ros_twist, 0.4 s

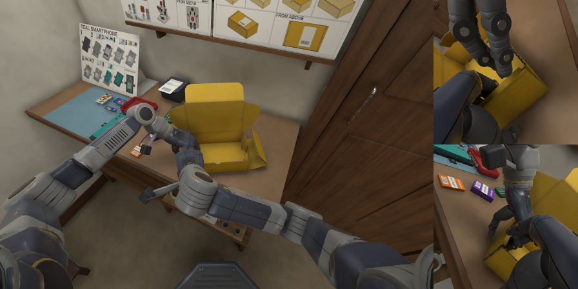R 414 101 88, 24 7 -97, 93 26 25, 96, tips 15 -10 124, 21 104 125, 4 104 125, -12 105 121, -28 103 103. L 527 120 18, 7 0 -100, 2 100 0, 27, tips 15 -27 124, 21 -70 125, 4 -67 125, -13 -68 121, -28 -70 110. Base. Head 0 50. Camera 115 5 586, 64 0 -77, 0 -100 0

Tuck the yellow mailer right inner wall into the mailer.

right_twist: {linear: {x: 0.025, y: -0.112, z: 0.051}, angular: {x: -0.01, y: 0.00, z: 0.32}}
right_gripper: {position: 0.096}
right_thumb: {thumb_x: 0.000, thumb_y: 0.000, thumb_z: 0.000}
right_index: {index_x: 0.000, index_y: 0.000, index_z: 0.000}
right_middle: {middle_x: 0.000, middle_y: 0.000, middle_z: 0.000}
right_ring: {ring_x: 0.000, ring_y: 0.000, ring_z: 0.000}
right_little: {little_x: 0.000, little_y: 0.000, little_z: 0.000}
left_twist: {linear: {x: 0.001, y: -0.006, z: 0.004}, angular: {x: -0.01, y: 0.01, z: 0.10}}
left_gripper: {position: 0.018}
left_thumb: {thumb_x: 0.000, thumb_y: -0.010, thumb_z: 0.000}
left_index: {index_x: 0.000, index_y: 0.014, index_z: 0.001}
left_middle: {middle_x: 0.000, middle_y: 0.008, middle_z: 0.000}
left_ring: {ring_x: 0.000, ring_y: 0.016, ring_z: 0.000}
left_little: {little_x: 0.000, little_y: 0.016, little_z: 0.000}
cmd_vel: {linear: {x: 0.000, y: 0.000}, angular: {z: 0.000}}
head: {pan: 0.00, tilt: 0.00}
